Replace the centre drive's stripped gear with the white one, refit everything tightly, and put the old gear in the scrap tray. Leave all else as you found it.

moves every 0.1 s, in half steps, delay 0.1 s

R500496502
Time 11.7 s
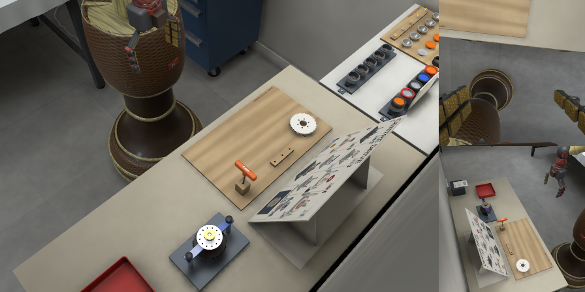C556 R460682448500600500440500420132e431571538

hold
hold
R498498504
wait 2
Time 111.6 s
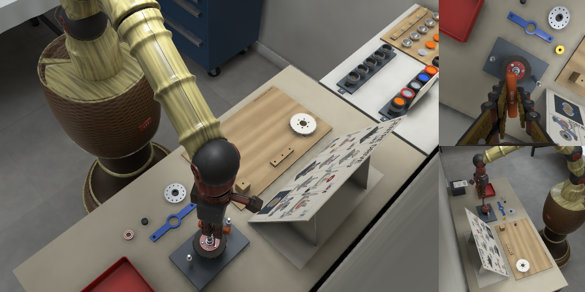C556 R502707336500600499525501597015e447601418

hold
hold
hold
R498500503
R497506505
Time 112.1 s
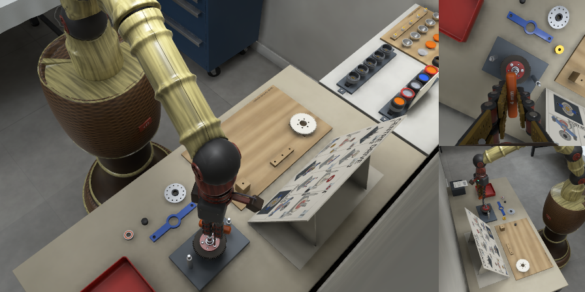C556 R502707336500600499525501597015e447601418

hold
R500502504
R501500503
R501506503
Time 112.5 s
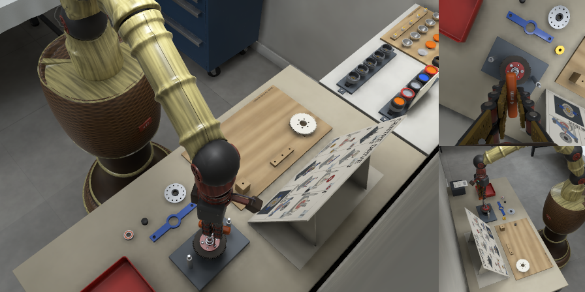C556 R502708337500600499525501597015e447601418

hold
hold
R499498502
R499492502
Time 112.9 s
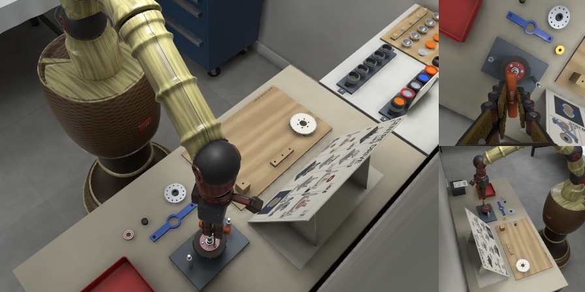C556 R502708337499600500525501597015e448601418

hold
hold
R498496503
R501498503
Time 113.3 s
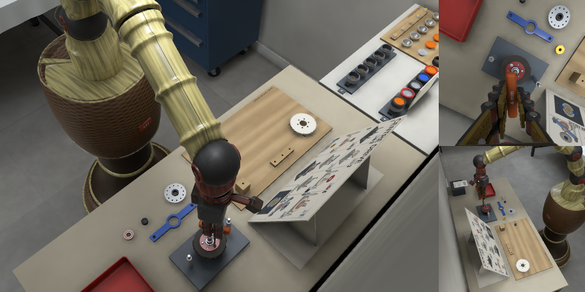C556 R502708337500600499525501597015e447601418

R501502503
R501506503
hold
hold
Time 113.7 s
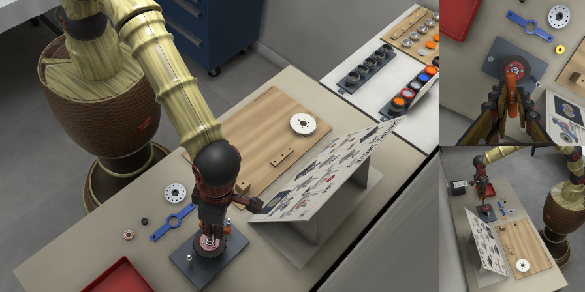C556 R502709337500600500525500597015e448601418

hold
R499498502500452500500
R498498503500404500500
R498498503500380500500
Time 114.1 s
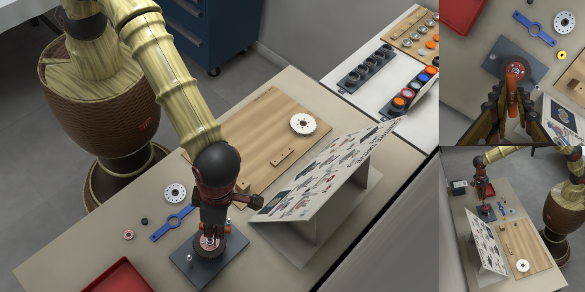C556 R502709337500600500504500600015e448602417

R498498503500378500500
R498498503500378500500
R498498503500378500500
R498498503500378500500
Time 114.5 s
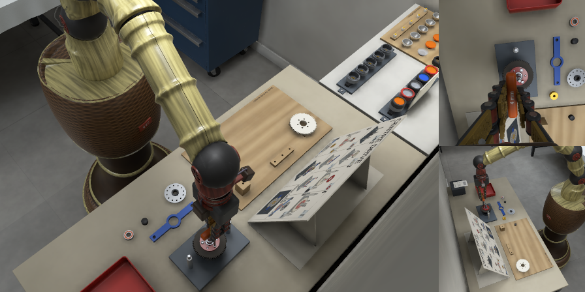C556 R502709337500600500420500560015e448601418

R499498502500378500500
R499498502500378500500
R501498503500378500500
R501498503500378500500
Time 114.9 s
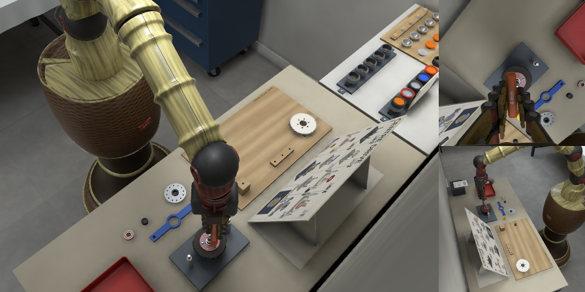C556 R502709336500600500401500489015e447601418

R501498503500378500500
R501498503500376500500
R501498503500376500500
R501498503500378500500
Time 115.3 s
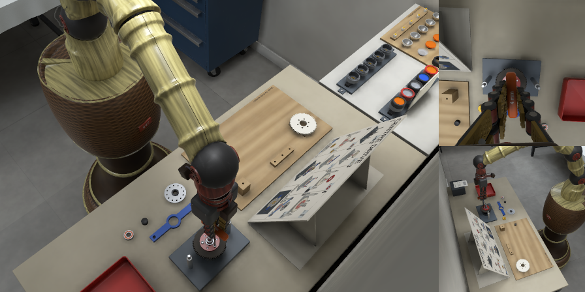C556 R502709336500600500445500417015e447601418

R501498503500378500500
R501498503500378500500
R501498503499378502500
R501498503499378502500
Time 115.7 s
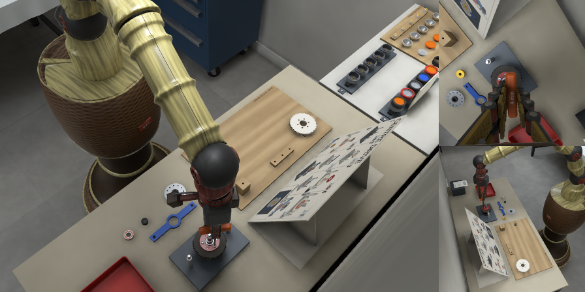C556 R502709336500600500537500407015e448602417

R500498504499378502500
R500498504500378500500
R500498504500378500500
R500498504500378500500
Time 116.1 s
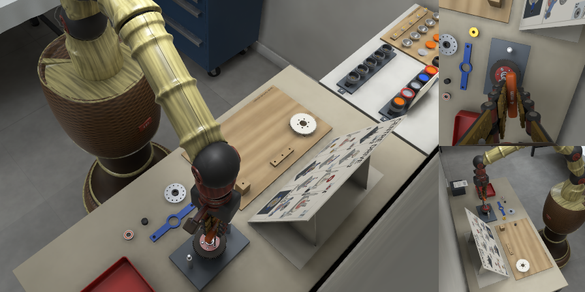C556 R502709336500600500595500468015e448601418

R500498504499384502500
R500498504500424500500
hold
R499498502500496500500
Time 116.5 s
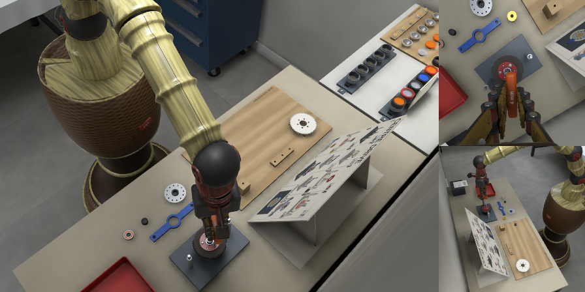C556 R502709336500600500597500522015e448601418

hold
hold
R501490503500510500500
R501484503500526500500
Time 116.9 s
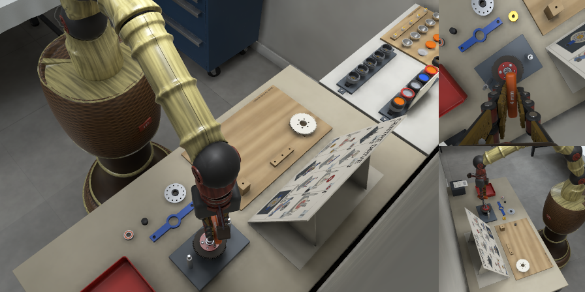C556 R502709336500600500597500523015e448602418

R501482503500562500500
R498488503498598499500
R498496503498616499500
R499496502500618500500
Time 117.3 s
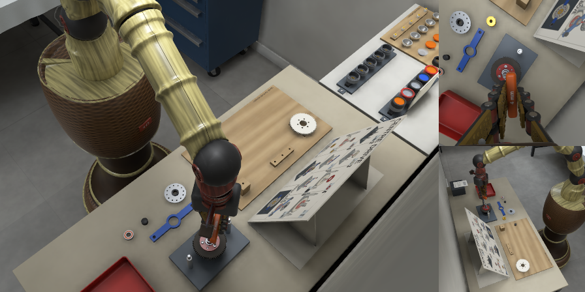C556 R502707336500600500596500472015e447601418

R499496502500618500500
R499496502500620500500
R498498503498620499500
R498496503498620499500
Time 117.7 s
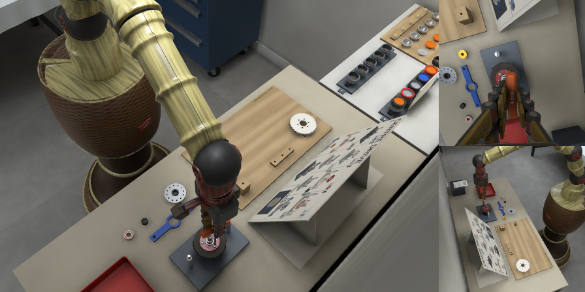C556 R502707336500600500544500410015e448601418

R498496503498620499500
R498496503501620498500
R498496503501620498500
R498496503500620500500
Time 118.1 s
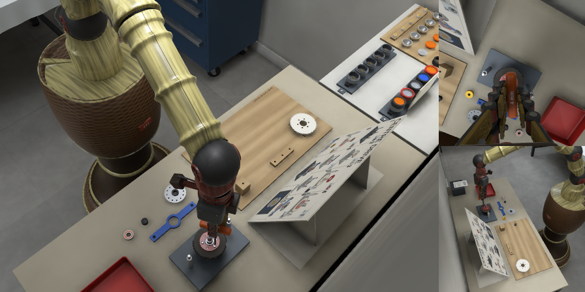C556 R502707336500600500461500408015e447601418

R498496503500618500500
R500498504500618500500
R500498504498620499500
R500496504498620499500
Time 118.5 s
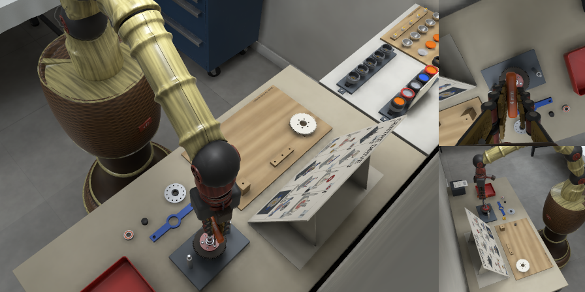C556 R502708336500600500405500467015e447601418

R500494504498620499500
R498496503501620498500
R500498504501620498500
R500498504500620500500
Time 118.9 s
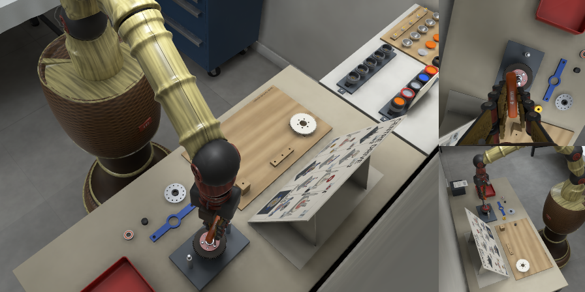C556 R502708337500600500419500558015e447601418

R501496503498620499500
R501496503498618499500
R500496504500618500500
R500498504500614500500
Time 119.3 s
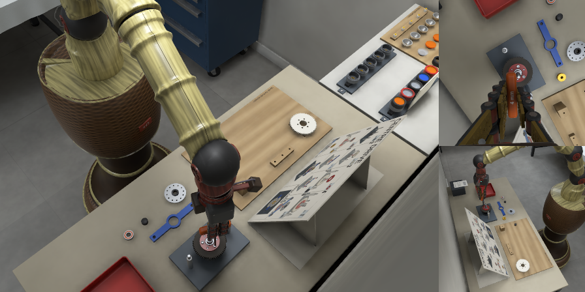C556 R502708337500600500479500598015e447601418

R499498502500590500500
R499498502498560499500
R499502502498532499500
R500504504
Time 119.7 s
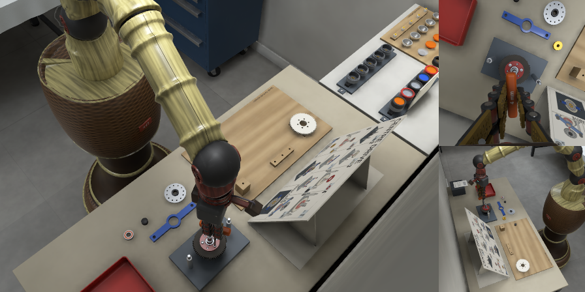C556 R502708336500600500535500594015e447601418

R500504504
hold
hold
R498498503500450500500
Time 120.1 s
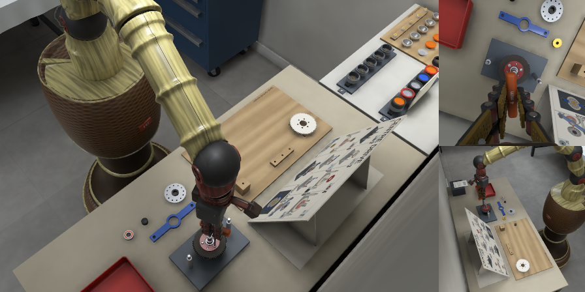C556 R502709337500600500537500593015e448601418

R498498503500402500500
R498498503500376500500
R498498503500374500500
R499498502500374500500
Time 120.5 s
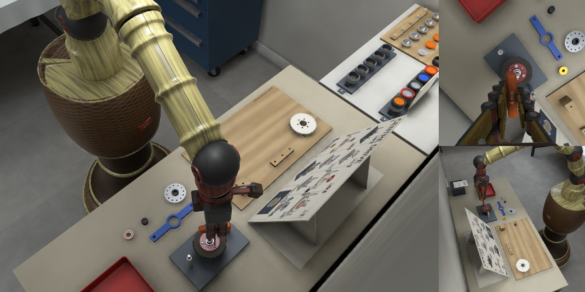C556 R502709337500600499462501592015e447601418

R499498502502376501500
R499498502500376500500
R499498502500374500500
R499498502500374500500
